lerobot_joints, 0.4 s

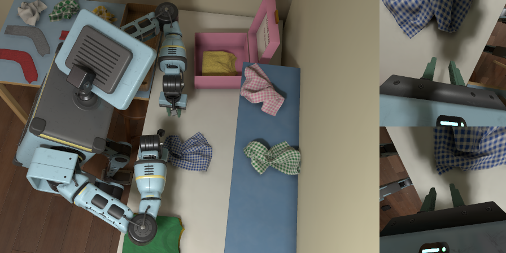R joints 110 29 -89 130 80 -91 10, 348 -72 848, 1 4 -100, 100 0 1, 34. L joints 123 47 -96 130 89 -80 -8, 391 151 874, 1 -10 -99, -100 1 -1, 32. Torso joints 367. Base. Camera 578 -639 2399, -7 43 -90, 99 13 -1
{"right_j1.pos": 109.7, "right_j2.pos": 28.9, "right_j3.pos": -88.6, "right_j4.pos": 129.7, "right_j5.pos": 79.8, "right_j6.pos": -91.1, "right_j7.pos": 10.5, "right_grip.pos": 31, "left_j1.pos": 122.6, "left_j2.pos": 46.5, "left_j3.pos": -96.4, "left_j4.pos": 129.6, "left_j5.pos": 88.6, "left_j6.pos": -79.5, "left_j7.pos": -7.7, "left_grip.pos": 29, "t1.pos": 367.5, "forward.pos": 0.0, "left.pos": 0.0, "turn_left.pos": 0.0}

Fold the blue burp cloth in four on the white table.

{"right_j1.pos": 108.5, "right_j2.pos": 22.7, "right_j3.pos": -90.4, "right_j4.pos": 126.6, "right_j5.pos": 77.4, "right_j6.pos": -92.0, "right_j7.pos": 13.7, "right_grip.pos": 31, "left_j1.pos": 122.7, "left_j2.pos": 46.6, "left_j3.pos": -96.4, "left_j4.pos": 129.6, "left_j5.pos": 88.7, "left_j6.pos": -79.8, "left_j7.pos": -7.8, "left_grip.pos": 29, "t1.pos": 367.5, "forward.pos": -0.1, "left.pos": 0.0, "turn_left.pos": 0.0}
